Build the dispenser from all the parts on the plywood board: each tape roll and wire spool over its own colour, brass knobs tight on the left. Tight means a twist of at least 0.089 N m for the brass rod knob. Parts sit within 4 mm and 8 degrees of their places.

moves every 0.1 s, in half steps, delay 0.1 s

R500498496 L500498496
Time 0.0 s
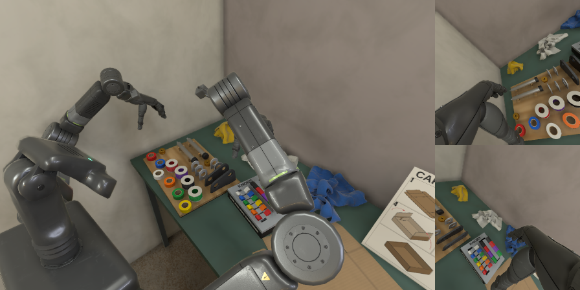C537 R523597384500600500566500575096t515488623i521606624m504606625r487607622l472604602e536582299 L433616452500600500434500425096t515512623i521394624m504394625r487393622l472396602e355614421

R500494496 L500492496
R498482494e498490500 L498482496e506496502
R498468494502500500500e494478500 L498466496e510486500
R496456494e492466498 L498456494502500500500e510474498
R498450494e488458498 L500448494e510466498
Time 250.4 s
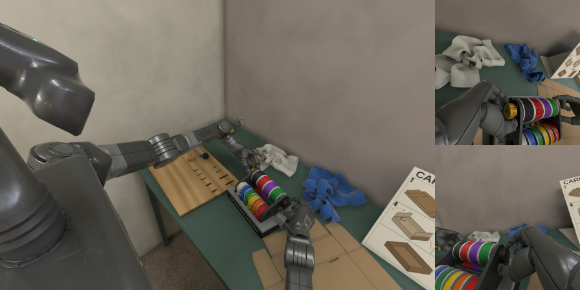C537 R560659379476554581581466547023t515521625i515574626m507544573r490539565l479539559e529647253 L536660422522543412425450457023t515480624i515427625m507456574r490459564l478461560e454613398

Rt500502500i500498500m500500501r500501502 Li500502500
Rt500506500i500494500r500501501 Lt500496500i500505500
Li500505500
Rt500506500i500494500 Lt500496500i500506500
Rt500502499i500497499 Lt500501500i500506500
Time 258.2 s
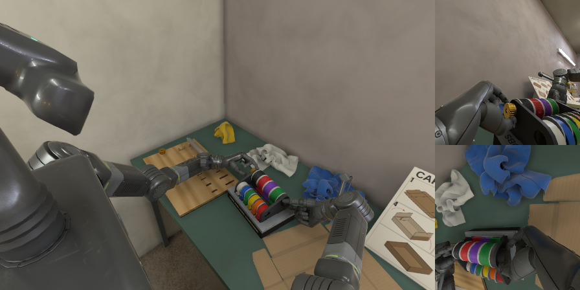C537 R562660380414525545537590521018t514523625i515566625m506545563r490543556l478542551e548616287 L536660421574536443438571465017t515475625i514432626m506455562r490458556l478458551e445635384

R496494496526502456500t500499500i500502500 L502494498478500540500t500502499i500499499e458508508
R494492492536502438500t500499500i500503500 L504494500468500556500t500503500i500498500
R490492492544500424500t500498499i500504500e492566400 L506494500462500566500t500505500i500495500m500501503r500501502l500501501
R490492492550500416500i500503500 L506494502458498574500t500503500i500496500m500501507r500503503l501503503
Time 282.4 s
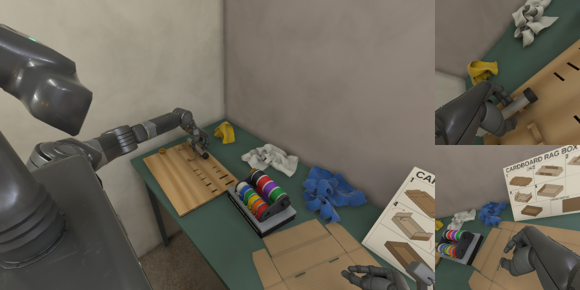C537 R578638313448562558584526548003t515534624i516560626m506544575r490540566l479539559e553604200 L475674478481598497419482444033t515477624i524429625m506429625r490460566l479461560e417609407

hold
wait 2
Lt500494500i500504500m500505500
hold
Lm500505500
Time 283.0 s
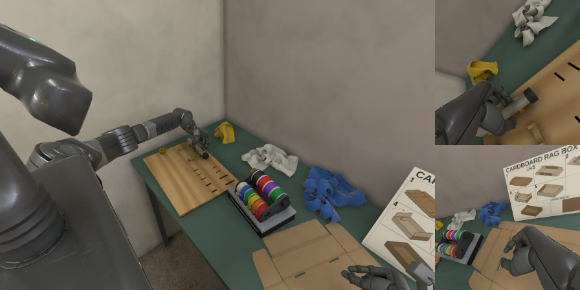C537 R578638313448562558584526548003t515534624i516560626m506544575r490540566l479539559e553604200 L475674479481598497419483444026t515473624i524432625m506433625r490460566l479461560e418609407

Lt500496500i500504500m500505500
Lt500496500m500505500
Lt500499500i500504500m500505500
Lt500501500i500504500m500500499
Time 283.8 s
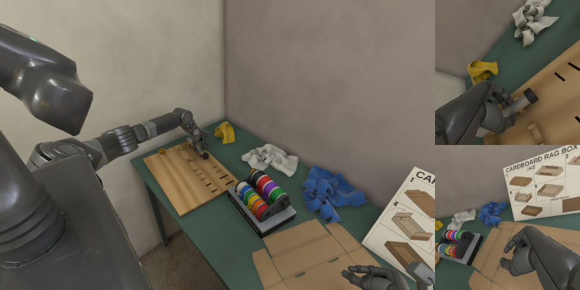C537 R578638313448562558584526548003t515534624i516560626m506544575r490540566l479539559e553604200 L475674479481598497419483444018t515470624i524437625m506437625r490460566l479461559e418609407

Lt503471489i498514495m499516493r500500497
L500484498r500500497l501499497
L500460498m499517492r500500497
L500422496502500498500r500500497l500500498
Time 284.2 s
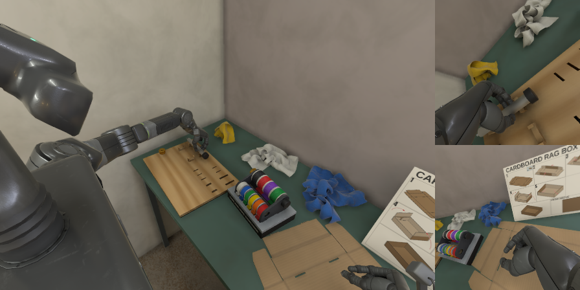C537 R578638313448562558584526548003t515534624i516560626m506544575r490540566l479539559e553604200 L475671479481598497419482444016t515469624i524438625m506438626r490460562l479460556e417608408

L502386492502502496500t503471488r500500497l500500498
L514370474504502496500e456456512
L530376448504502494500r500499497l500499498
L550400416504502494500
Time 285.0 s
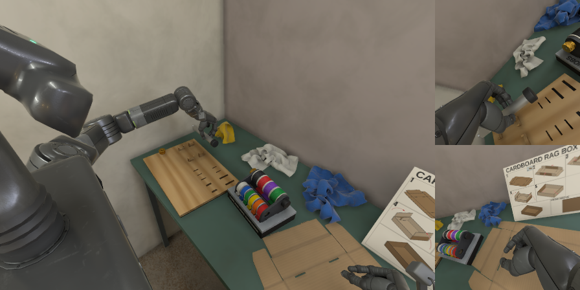C537 R578638313448562558584526548003t515534624i516560626m506544575r490540566l479539559e553604200 L492639452488599503417492445016t515469624i524438625m506438626r490459557l478459551e405601409

L580484368502502492500r500498499
L580488370504502494500
L580490370504502494500e560528496
L580492368504502494500
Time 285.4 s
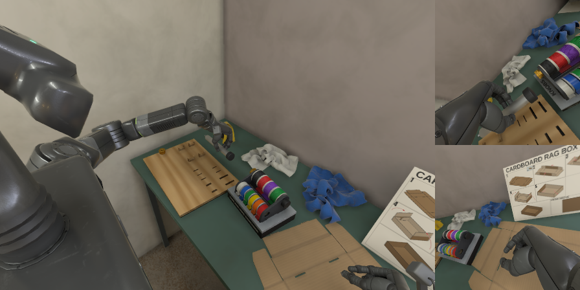C537 R578638313448562558584526548003t515534624i516560626m506544575r490540566l479539559e553604200 L508637426493600506416497446016t515469624i524438625m506438626r490457556l478458551e414606408

L578494368504502494500
L578496368504502494500
L578496370502502492500
L578498370502502492500
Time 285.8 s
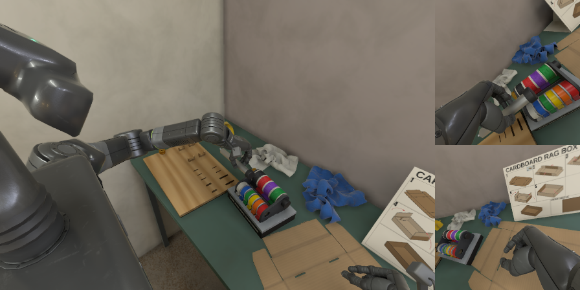C537 R578638313447562558584526548003t515534624i516560626m506544575r490540566l479539559e553604200 L524637401497600508415502447016t515469624i524438625m506438626r490457556l478458551e432613405

L578500370504502494500e610526458
L578502370506502494500e612522450
L578504370504502494500e610518442
L576508370504502492500e606518432
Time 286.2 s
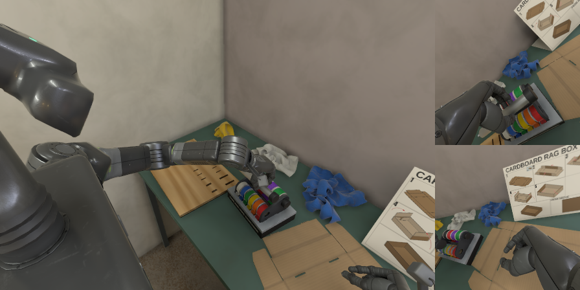C537 R578638313447562558584526548003t515534624i516560626m506544575r490540566l479539559e553604200 L540638375502599511415507448016t515469624i524438625m506438626r490457556l478458551e454618395

L574510372504502492500e600514424
L574518374504502492500e592512416
L572528376504504492500e582510412
L558550398506504492500
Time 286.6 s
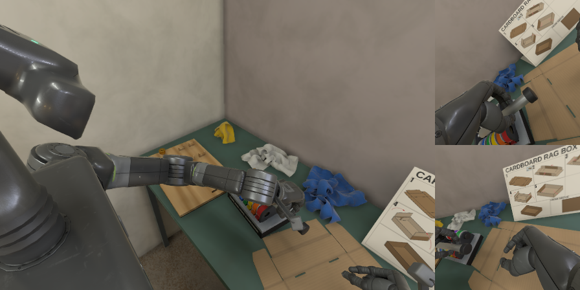C537 R578638313448562558584526548003t515534624i516560626m506544575r490540566l479539559e553604200 L556642350506599514415513449016t515469624i524438625m506438626r490457556l478458551e472621379

L532572440
L510580478502500494500
L498572496500500496500
L496556502
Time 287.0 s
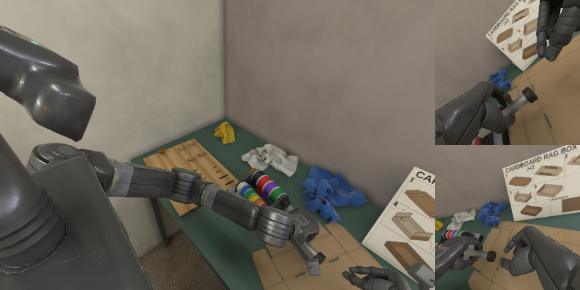C537 R578638313447562558584526548003t515534624i516560626m506544575r490540566l479539559e553604200 L560656342510598516415517451016t515469624i524438625m506438626r490457556l478458551e473627371

L496540504i498512496m500517491
L496528504e492504502
L496516502
L496508504502500498500
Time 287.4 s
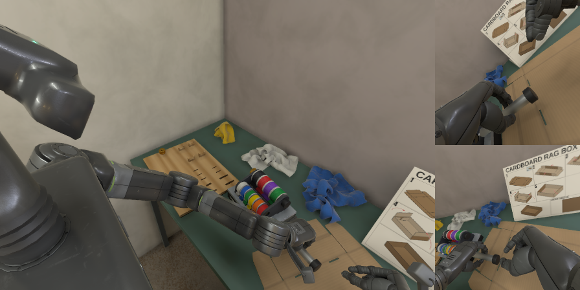C537 R578638313447562558584526548003t515534624i516560626m506544575r490540566l479539559e553604200 L560663342510598516415517451016t516469624i524438625m508438626r490457556l478458551e471628371

hold
hold
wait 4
L494496502
hold
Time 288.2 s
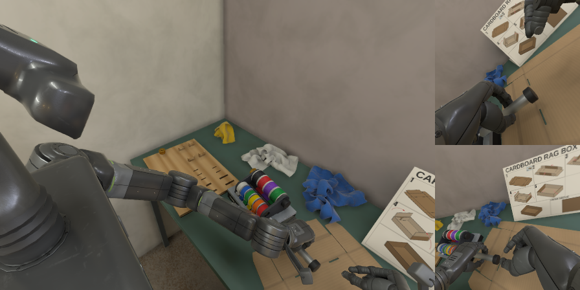C537 R578638313447562558584526548003t515534624i516560626m506544575r490540566l479539559e553604200 L560664343511598517415518451016t516469624i524438625m508438626r490457556l478458551e470629371

hold
hold
L498498502502500502500
L496500502506500504500
L496500502508498504500m497518490
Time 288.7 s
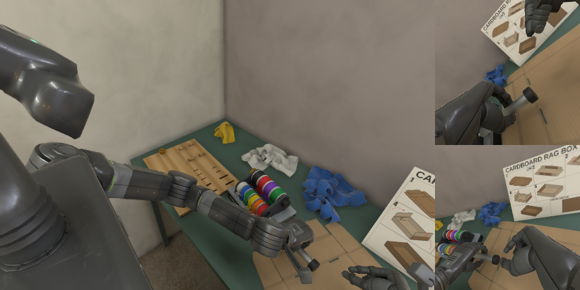C537 R578638313447562558584526548003t515534624i516560626m506544575r490540566l479539559e553604200 L560664343510598517415518451016t516469624i524438625m508438626r490457556l478458551e471628371

L496500502506498504500
L496498502504500502500
hold
L496496502502500500500
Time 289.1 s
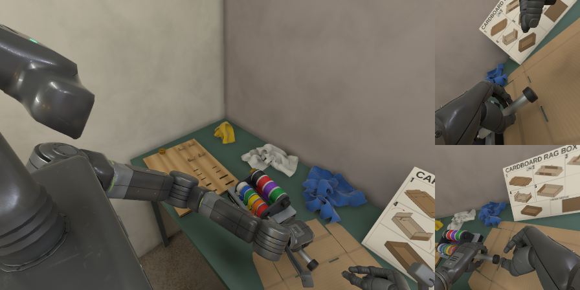C537 R578638313447562558584526548003t515534624i516560626m506544575r490540566l479539559e553604200 L559665344508597521414517451016t516469624i524438625m507438625r490457556l478458551e471628371

hold
hold
hold
L498496500498502500500
L498494500498504498500
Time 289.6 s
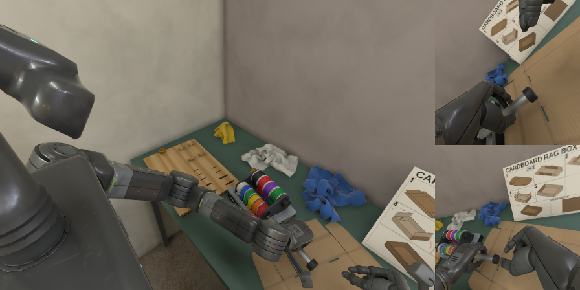C537 R578638313447562558584526548003t515534624i516560626m506544575r490540566l479539559e553604200 L559665344508597521414517451016t516469624i524438625m507438625r490457556l478458551e471628371

L498494500498504498500
L498496500498504498500
hold
hold
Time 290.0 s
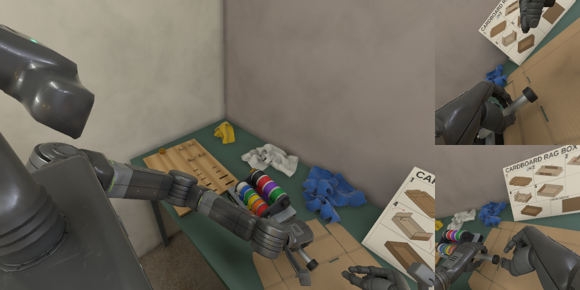C537 R578638313447562558584526548003t515534624i516560626m506544575r490540566l479539559e553604200 L560664344509598520413518453016t516469624i524438625m507438625r490457556l478458551e470628372

hold
L494496502
L492494506500502500500
L488496514
L484496522i498511497
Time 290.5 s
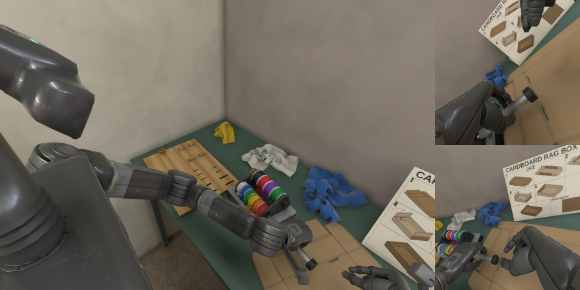C537 R578638313447562558584526548003t515534624i516560626m506544575r490540566l479539559e553604200 L559664345509598520413518454016t516469624i524438625m507438625r490457556l478458551e469628373

L480496526
L480496528
L480498532
L478498536
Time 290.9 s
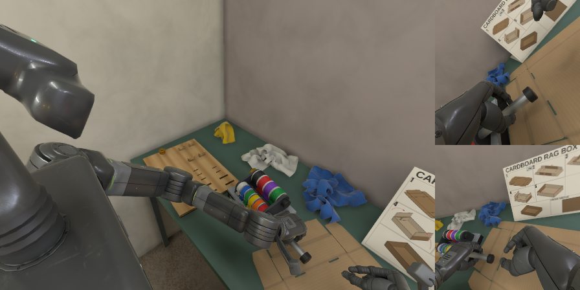C537 R578638313447562558584526548003t515534624i516560626m506544575r490540566l479539559e553604200 L555664350509598520413518454016t516469624i524437625m507438625r490457556l478458551e465629377

L472496542e470494534
L470496546e466492538
L468496550e462492538
L468498550t501471488e462494534
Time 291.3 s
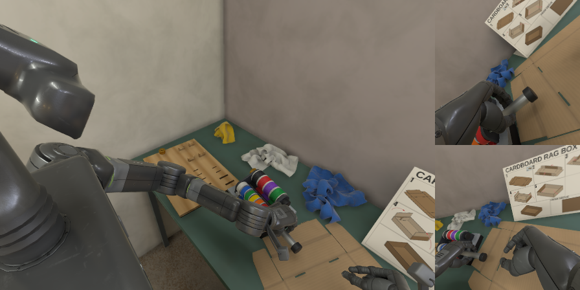C537 R578638313447562558584526548003t515534624i516560626m506544575r490540566l479539559e553604200 L550664359510598519413518454016t516469624i524437625m507438625r490457556l478458551e459628384

L472496546e464494530
L476498538e470494524
L482498524
L488498514
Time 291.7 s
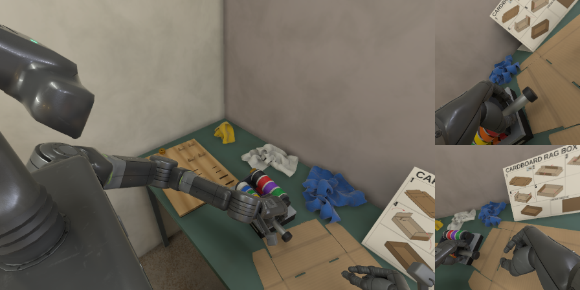C537 R578638313447562558584526548003t515534624i516560626m506544575r490540566l479539559e553604200 L546664366510598519413518454016t516469624i524437625m507438625r490457556l478458551e452626389

hold
hold
hold
hold
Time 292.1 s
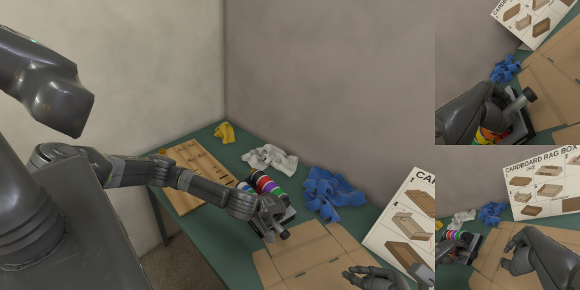C537 R578638313447562558584526548003t515534624i516560626m506544575r490540566l479539559e553604200 L546664367509598519413518454016t516469624i524437625m507438625r490457556l478458551e452626389

L498498500500500498500t500478492i499508497m499514493
L496498500500500496500t500492498i500503499m500505498
L496498500502500496500t500501500i500499500m500499500
L496498500502500496500t500501500i500499500m500499500
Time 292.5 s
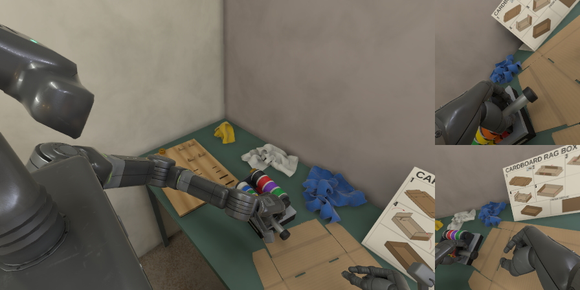C537 R578638313447562558584526548003t515534624i516560626m506544575r490540566l479539559e553604200 L545664367511597520413519454019t516470624i524436625m507437626r490457556l478458551e451627389

Lt500502500i500498500m500499500
L498498500t500502500i500498500m500498500
L498496500t500505500i500495500m500495500r500501501l500501501
L498492500t500506500i500494500m500493499r500501502
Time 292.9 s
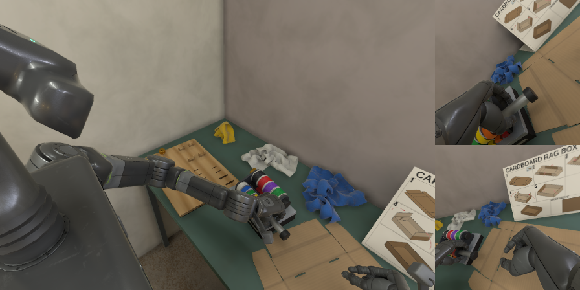C537 R578638313447562558584526548003t515534624i516560626m506544575r490540566l479539559e553604200 L545664367512597520413520454025t516473625i524433625m507434626r490457556l478459551e451627389

L500472498r500502506l500501504
L500450498i500498500r500501504l500501504
L492416504r500503504l501501506e516470518
L478398516t499500500m499500500r500502503e506460530
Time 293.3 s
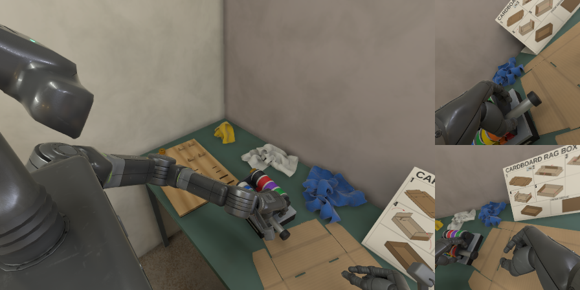C537 R578638313447562558584526548003t515534624i516560626m506544575r490540566l479539559e553604200 L545656367512597520413520454034t516478624i524429625m507428625r490460561l478460556e453624391

L452412542r500501503l501501504e470462544
L432450562l500500502e434472548
L430488564r500499501e422482540
L448508548r500499501
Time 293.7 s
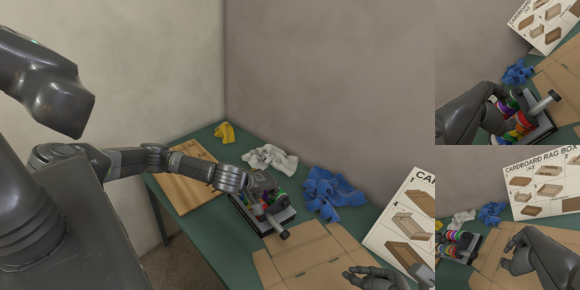C537 R578638313447562558584526548003t515534624i516560626m506544575r490540566l479539559e553604200 L535644377512597520413521454034t515478624i524429625m506429625r490461564l479461559e443618399

L472514524r500499501
Lr500500501
Lr500500501
hold
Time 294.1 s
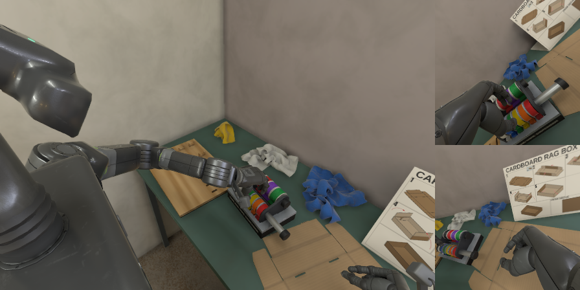C537 R578638313447562558584526548003t515534624i516560626m506544575r490540566l479539559e553604200 L532646380512597520413520455034t515478624i524429625m506429625r490460566l478461559e438618401

hold
hold
hold
L498500502
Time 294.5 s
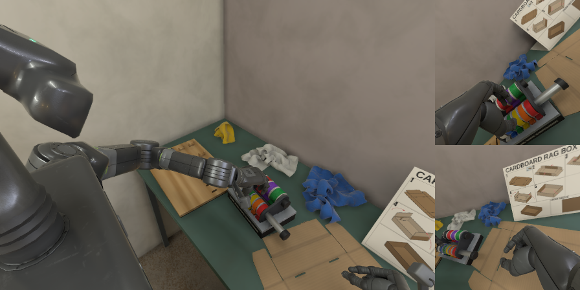C537 R578638313447562558584526548003t515534624i516560626m506544575r490540566l479539559e553604200 L532646380512597520413520454034t515478624i524429625m506429625r490460566l479461559e438618401

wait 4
Lt500503500i499495501m500504498
Lt500514502i497483502m499516487
Lt500526501i496473501m499527467
Lt501529498i495473497m500523459
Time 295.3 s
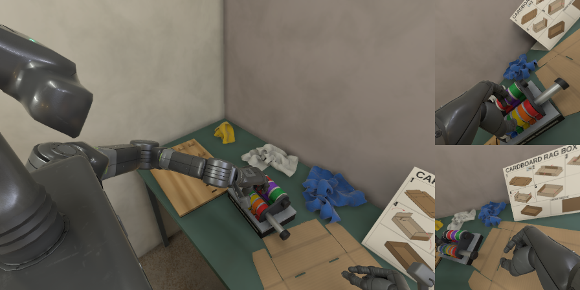C537 R578638313447562558584526548003t515534624i516560626m506544575r490540566l479539559e553604200 L532646380512597520413520454042t514486626i522417627m505440616r490460566l479461559e438618401

Lt501521497i494483496m501511469
Lm501501482
Lm501500492
Li499497499m500499496
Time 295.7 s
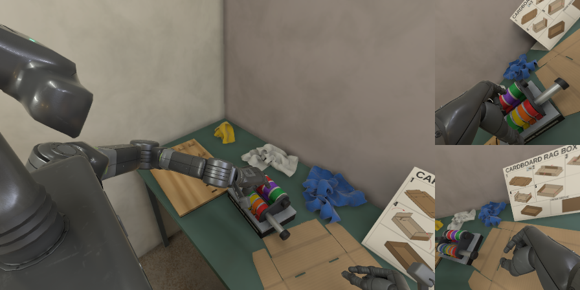C537 R578638313447562558584526548003t515534624i516560626m506544575r490540566l479539559e553604200 L532646380512597520413520454070t515512623i516397625m506457577r490460566l479461559e438618401

hold
hold
hold
L478502520502492504500t500490501i500505501
L456506542502482510500t500484501i500511501
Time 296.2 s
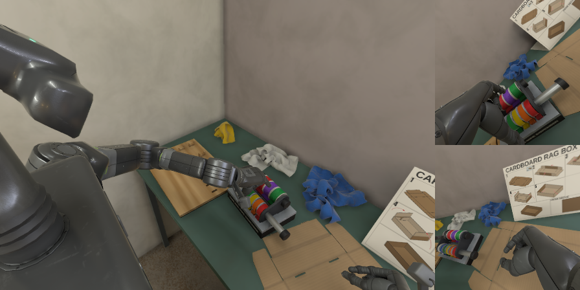C537 R578638313447562558584526548003t515534624i516560626m506544575r490540566l479539559e553604200 L532646380512597520413520454072t515512623i515395624m506456575r490460566l479461559e437618401

L430514568502470514500t500485501i500511501
L412518584504464518500t500488500i500512500e448482518
L400520598504462520500t500487500i500513500e436476520
L396520602504462520500t500486500i500513500e432474520
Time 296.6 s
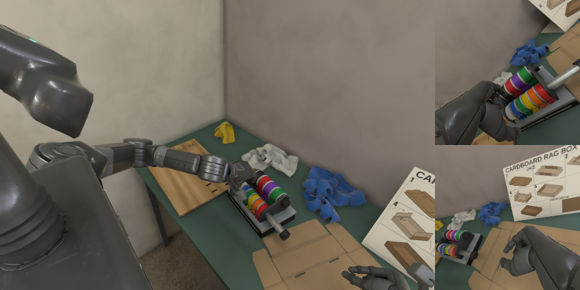C537 R578638313447562558584526548003t515534624i516560626m506544575r490540566l479539559e553604200 L517649394497597524423513438046t516494624i515410625m506456575r490460566l479461559e427615404

L396522602504464520500t500494500i500513500e430474516
L394522602504464520500t500497500i500506500e430472512
L394520606504466518500t500498500i500505500e428468508
L396522604504470516500e430466506
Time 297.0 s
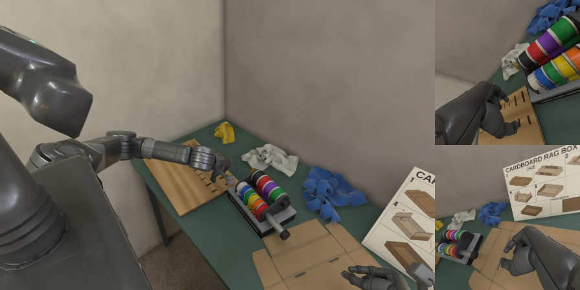C537 R578638313448562558584526548003t515534624i516560626m506544575r490540566l479539559e553604200 L496654414479595523439505421029t516484624i515423625m506456575r490460566l479461559e413609407

L396522602504472516500t500501500i500501500
L394522602504474514500t500495499i500506499m500500499r500500499l500500499
L396520602504476512500t500498500i500501500m500501500r499500500l501500500
R498500502 L394522604502478512500t500495500i500504500m500500499
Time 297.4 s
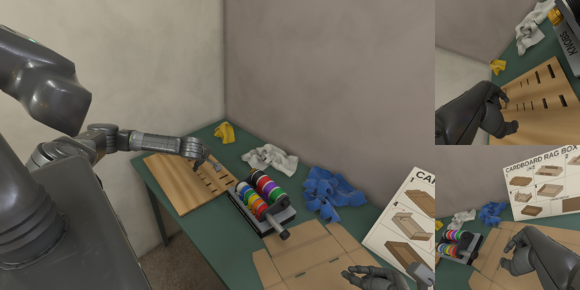C537 R578638313448562558584526548003t515534624i516560626m506544575r490540566l479539559e553604200 L475658434466592520455502411024t516481624i515427625m506456574r490460565l478461559e400603407

R490510514 L394522604502480510500t499501501i499498501m500500501r500500501l500500501
R480524532502500500500 L394522604502482510500t499501500
R466544554506500498500 L394520602502484508500i500498500m500500501
R456560572508502498500 L394520602502486508500e470470496
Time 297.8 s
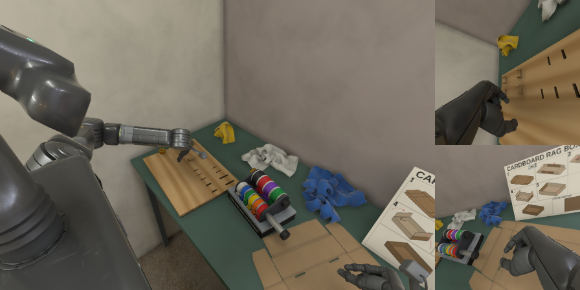C537 R575641317448561559584525549003t515534624i516560626m506544575r490540566l479539559e553609203 L454663455457589515467500406025t515481625i515426626m506457574r490460566l478461560e392597406

R448570586510502496500 L396520600502488506500
R446572590512502496500 L404518594504492504500
R448574588510502498500 L422514576502494502500
R452568578508502498500 L442508554502496502500
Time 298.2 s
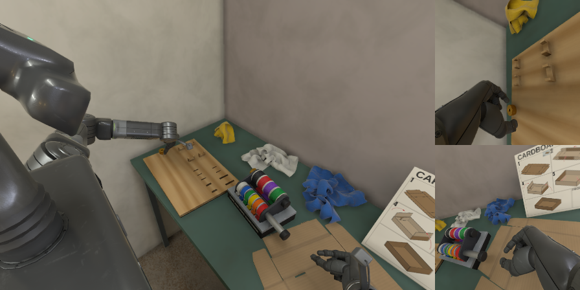C537 R565655334449558563585520549003t515534625i516560626m506544575r490540566l479539559e548625216 L434667474452587513474500403025t515481624i515426625m506457575r490460566l478461560e388594405

R464554560506502498500 L468504528
R474542540 L484502512
R488524520
hold
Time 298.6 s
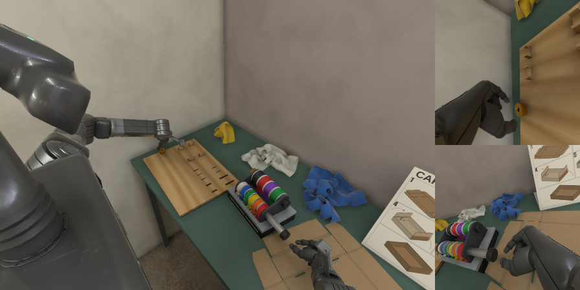C537 R559665346450557566585518549003t515534625i516560626m506544575r490540566l479539559e544634225 L428668480452587512476500403025t515481624i515426625m506457575r490460566l478461560e388594405

hold
hold
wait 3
R502498498 L504496496
hold
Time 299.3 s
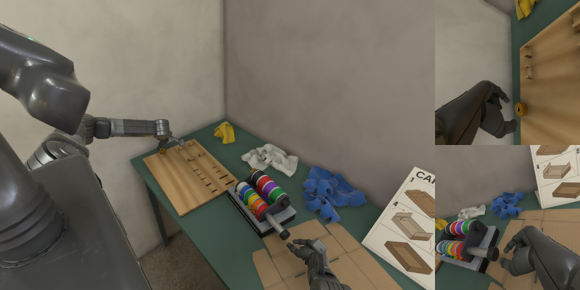C537 R558665346450557566585518549003t515534625i516560626m506544575r490540566l479539559e543634225 L428668480451587512475500403025t515481624i515426625m506457575r490460566l478461560e388594405

hold
hold
R498498504 L502514498
R494498510 L502530500
